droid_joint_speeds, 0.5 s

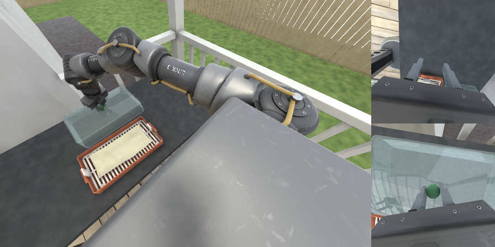R joints 94 -4 -126 44 -48 16 -50, 737 -56 91, 32 12 -94, 35 -94 0, 32. L joints 121 44 -127 108 -70 16 55, 500 360 202, 0 0 -100, 100 -7 0, 50. Torso joints 734. Base. Camera 97 -51 615, 36 -39 -84, -73 -68 0

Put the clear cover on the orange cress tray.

[0.08, 0.02, 0.03, 0.07, -0.05, 0.01, 0.01, 1.00, 0.00, 0.00, 0.00, 0.01, 0.00, 0.00, 0.00, 0.55, 0.000, 0.000, 0.000, 0.000]
